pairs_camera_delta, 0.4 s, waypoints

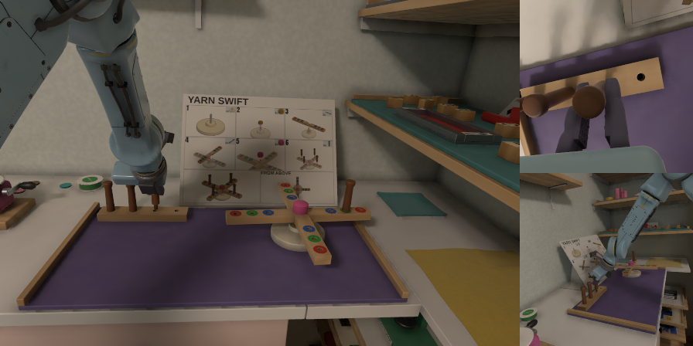R -232 39 766, -7 52 85, 100 4 6, 15. Camera 418, 5 -93 -38

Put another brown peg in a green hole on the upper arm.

position x=+62 y=-28 z=-42 rotation rx=+0.0 ry=+6.0 rz=+2.2 grip=-8
